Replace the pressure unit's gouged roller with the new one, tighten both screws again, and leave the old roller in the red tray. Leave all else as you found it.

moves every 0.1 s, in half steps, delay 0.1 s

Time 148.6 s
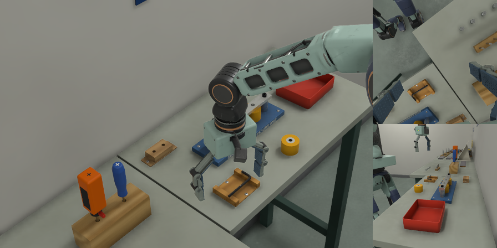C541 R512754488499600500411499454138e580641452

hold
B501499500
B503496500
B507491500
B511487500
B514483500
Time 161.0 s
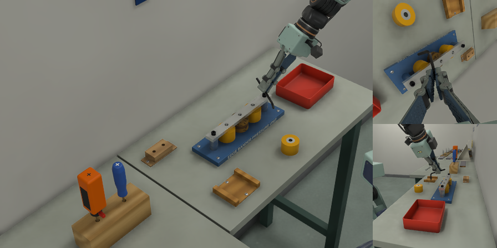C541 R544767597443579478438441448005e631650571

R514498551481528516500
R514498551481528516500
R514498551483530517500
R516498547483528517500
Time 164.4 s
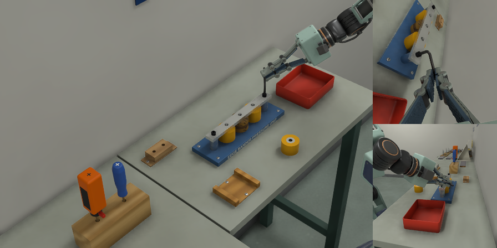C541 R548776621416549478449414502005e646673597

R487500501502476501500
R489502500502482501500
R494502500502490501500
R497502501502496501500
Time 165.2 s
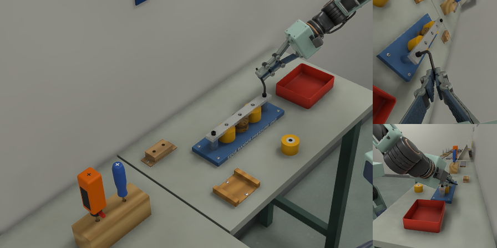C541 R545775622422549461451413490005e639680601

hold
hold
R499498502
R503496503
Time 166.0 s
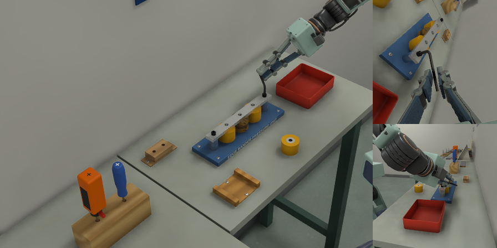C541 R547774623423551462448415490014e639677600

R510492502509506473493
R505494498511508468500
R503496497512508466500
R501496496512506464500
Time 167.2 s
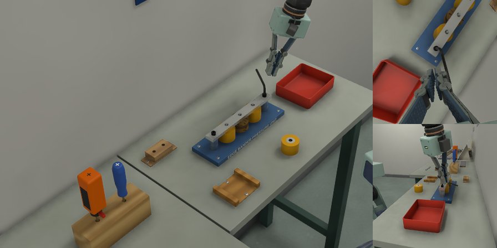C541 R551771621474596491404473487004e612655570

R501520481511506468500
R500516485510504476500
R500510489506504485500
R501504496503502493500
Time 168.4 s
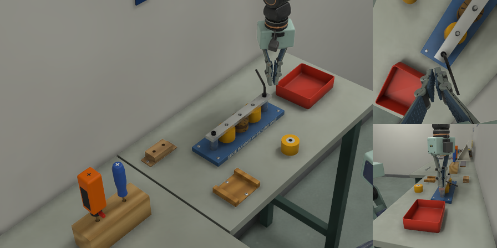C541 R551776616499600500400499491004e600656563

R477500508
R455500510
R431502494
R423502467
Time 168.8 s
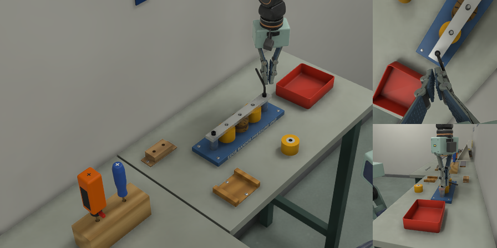C541 R546776618499600500400499491004e598658564

R444500435
R478498414
R525498417
R563500439
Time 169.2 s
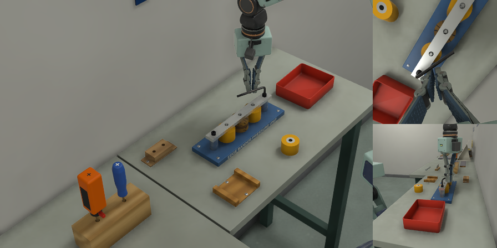C541 R535776605499600500400499491004e593659559

R585500482
R586500522
R562500561
R527500584
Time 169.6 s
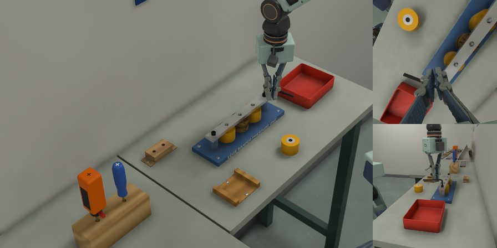C541 R550776600499600501400499491004e602651554

R481500585
R445502568
R421502526
R412500484
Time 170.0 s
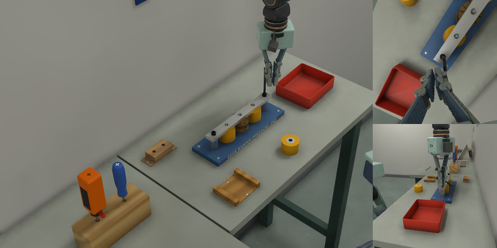C541 R548776617499600500400499491004e599657564

R431498442
R466500418
R514500417
R552498430
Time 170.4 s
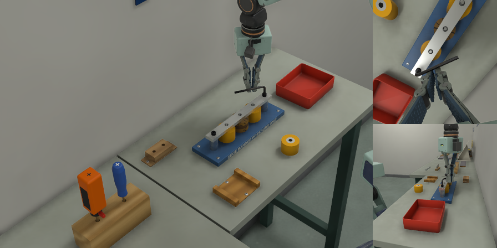C541 R534776607500600500400500491004e592659560

R581498465
R588500507
R568502551
R539500580
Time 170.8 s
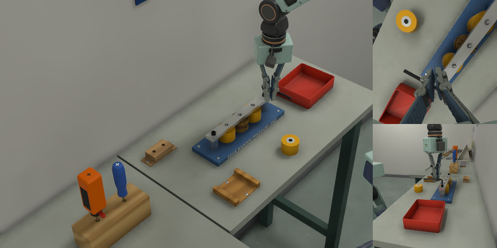C541 R549776599499600501400499491004e602651554

R496500587
R454500576
R422502538
R412502499
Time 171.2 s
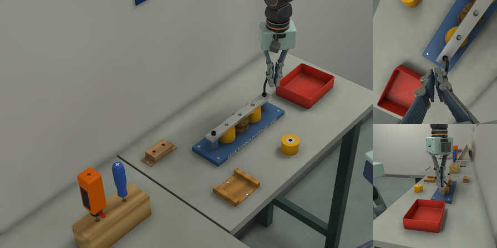C541 R549776616499600500400499491004e599656563

R428500454
R455500424
R500498414
R540498421
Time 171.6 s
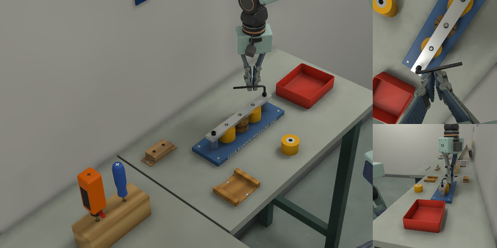C541 R535776609500600500400500491004e592660561

R574498456
R588500494
R577500539
R551500572
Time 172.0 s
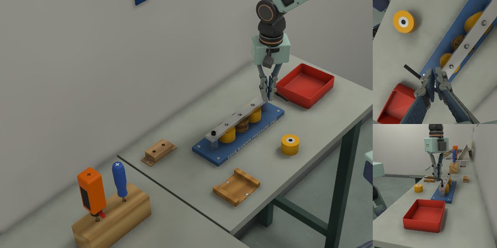C541 R548776598499600501400499491004e601651554

R506500587
R465502581
R431502550
R414502511
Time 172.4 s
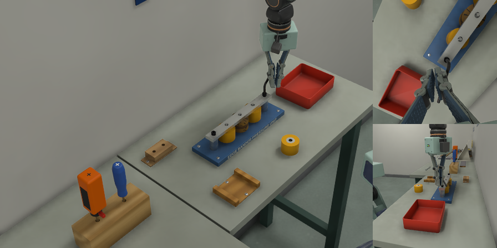C541 R551776615499600500400499491004e600656562

R421500466
R443500432
R487498415
R527498416
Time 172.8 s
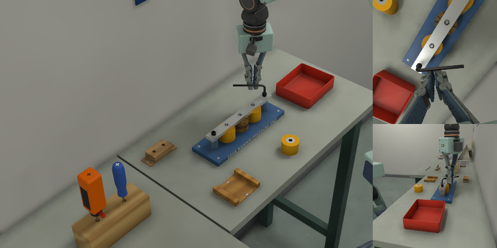C541 R535776610500600500400500491004e592660561

R565498444
R585500480
R583500529
R563500562
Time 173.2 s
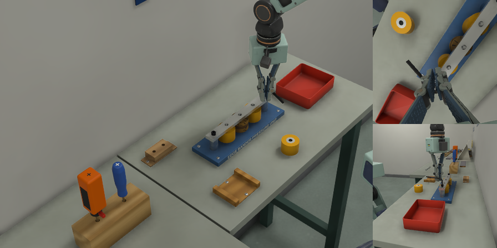C541 R546776598499600501400499491004e600652553

R526500575
R496502574
R478502556
R473500536
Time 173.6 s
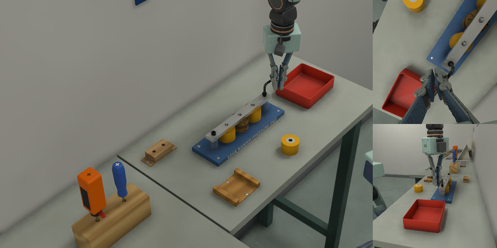C541 R554776612499600500400499491004e602654560

R475498518
R485496511
R493482519
R500466528
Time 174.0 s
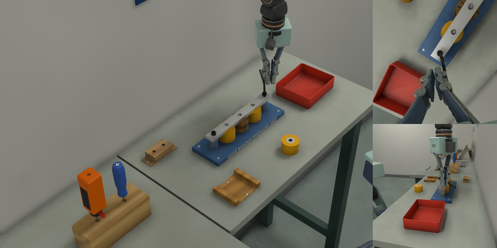C541 R549776618499600500400499491004e599657564

R494462519
R483470504500500500518
R472486495
R469498496
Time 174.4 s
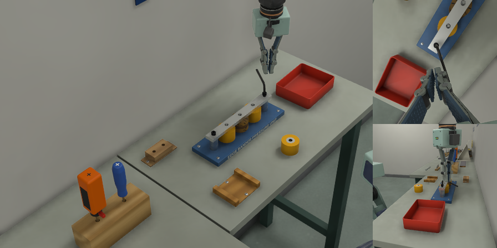C541 R547768622499600500400499491006e599657564

R479502498
hold
hold
hold
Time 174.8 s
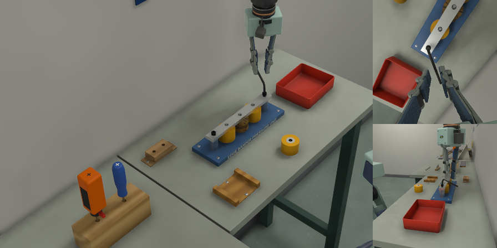C541 R542768621499600500400499491022e597659564

R499504502500498500500
R499508502500496500500
R497514501500492500500
R498520499500490500500
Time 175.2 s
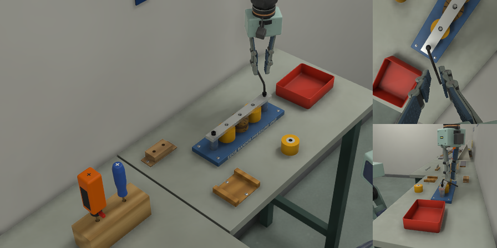C541 R542769621499600500401499489022e596659565

R497522501500490500500
R497520501499490502500
R497514501499490502500
R500510500500494500500
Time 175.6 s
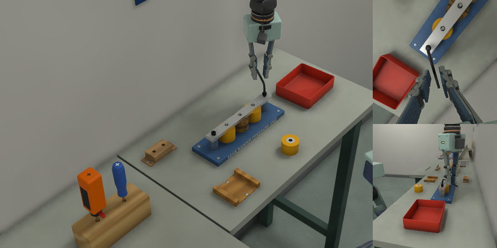C541 R542773621499600500402499482022e596661566

hold
R500502500
R500500500500500500478
hold
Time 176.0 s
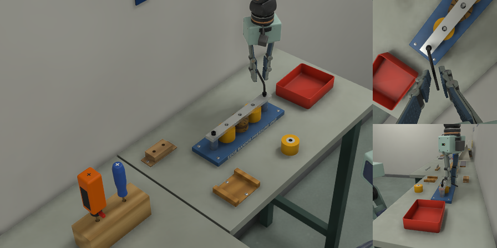C541 R542775621499600500402499480022e595661567

hold
hold
hold
hold
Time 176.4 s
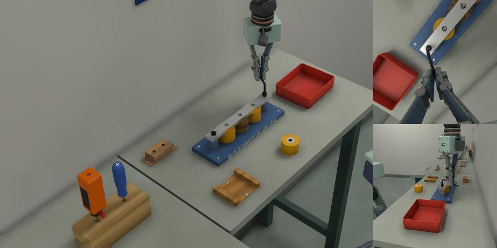C541 R542775621499600500402499479005e595661567

hold
R498498499504498501500
R496496499507494503500
R496492494514488503500
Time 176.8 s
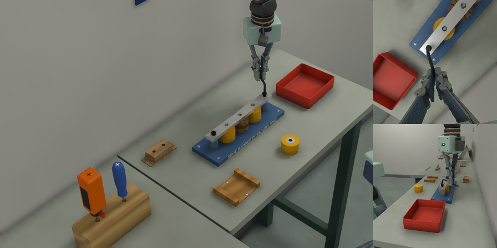C541 R541775621499600501402499479004e596661566

R494488493517484505500
R492486493517484505500
R493486497512486503500
R495484502506488500500
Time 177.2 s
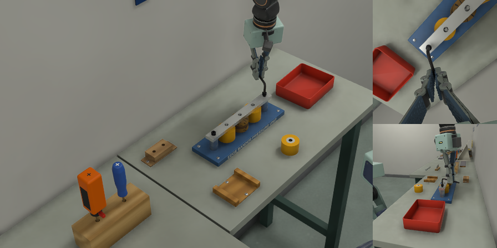C541 R540772620495599512405499469004e598656561

R497484507502492501500
R499486508
R500490506
hold
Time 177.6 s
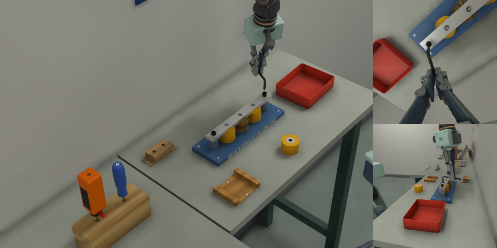C541 R540769621493599515407499463004e599655560

hold
R494496489501504498500
R486494477500510496500
R469492453500518494500
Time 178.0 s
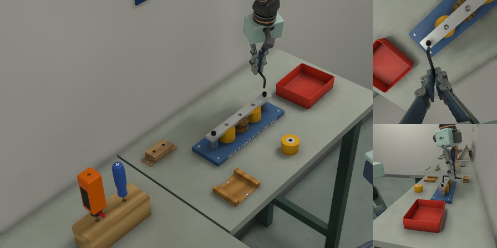C541 R539768620494599514407499464004e599655559

R455494435500524494500
R442496423500530496500
R439498422498532499500
R437500421500534500500
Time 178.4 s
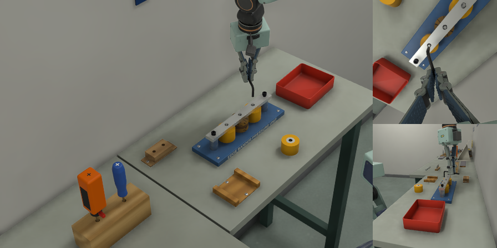C541 R530767607500599515402503481004e592656552

R436498418500534500500
R438500419500534500500
R442502425499532502500
R457508442499528502500
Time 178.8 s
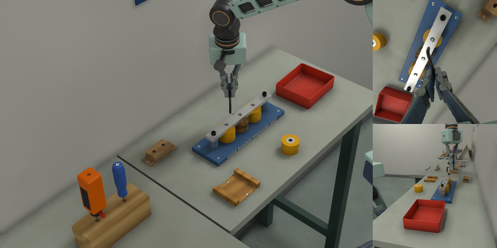C541 R516767589504599514400503506004e584660544

R473512461499522502500
R490512483499514502500
R500510496
R504508501498502499500
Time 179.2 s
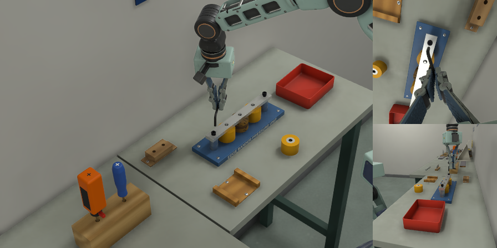C541 R510769580506599513403502523004e579663540

hold
hold
hold
R496500499
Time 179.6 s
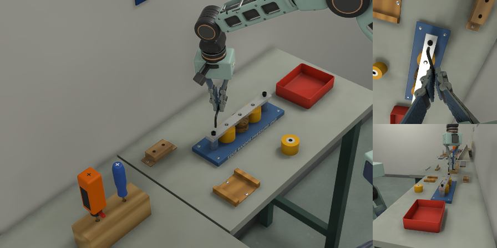C541 R510770580506599512403503524004e578663540

R495502496
R494506493500502500500
R494510493
R495512496
